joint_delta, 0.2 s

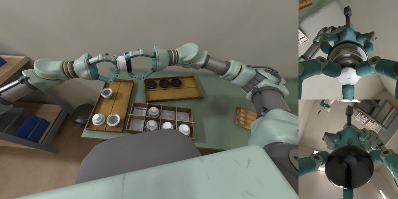R joints 67 47 -69 111 -38 36 8, 464 -8 330, 1 100 0, -100 1 0, 68, tips 0 -40 145, 37 22 146, -37 21 146. L joints 71 51 -74 110 -28 38 -2, 463 32 330, 1 -100 0, 100 1 0, 23, tips 0 19 129, 16 -10 128, -17 -10 128. Torso joints 387. Base. Camera 98 -14 592, 57 -11 -81, -19 -98 0

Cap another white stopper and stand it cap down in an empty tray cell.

R504486492504497484510485t500535485i455473474m545474474 L504485494505499484510485t500481488i476514481m524514481 B500500500
